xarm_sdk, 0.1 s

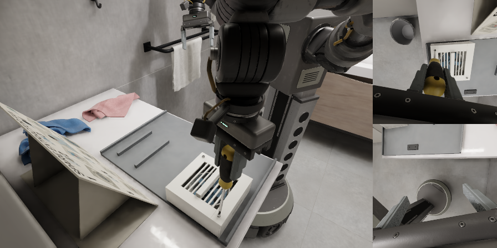R 354 -151 273, 14 41 -90, 70 -68 -20, 110. L 580 455 233, 0 -1 -100, 21 -98 0, 31. Base. Camera 758 675 527, -32 -74 -59, -92 39 0
right.set_servo_cartesian([354.2, -151.0, 273.4, -167.2, -22.6, 41.1])
right.set_gripper_position(850)
left.set_servo_cartesian([580.1, 454.9, 233.0, 179.7, 0.2, 11.9])
left.set_gripper_position(243)
base.move(0.0, 0.0, 0.0)

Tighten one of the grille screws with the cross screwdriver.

right.set_servo_cartesian([353.6, -151.6, 273.3, -167.2, -22.6, 41.1])
left.set_servo_cartesian([580.3, 452.7, 233.8, 179.7, 0.2, 42.9])
left.set_gripper_position(169)
